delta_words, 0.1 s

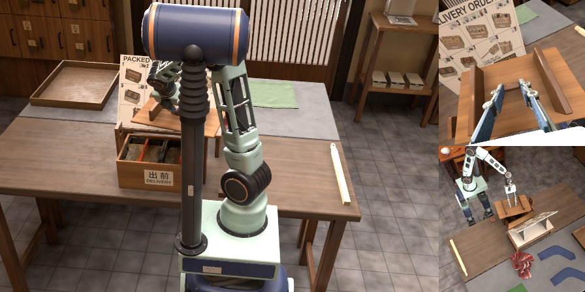R -109 817 1372, 17 79 59, 96 0 -27, 39. Base. Camera 1931, 3 58 82, 100 -5 0

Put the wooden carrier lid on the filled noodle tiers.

R left 39 down 2 near 5 ccw 7 close 10 B500500500
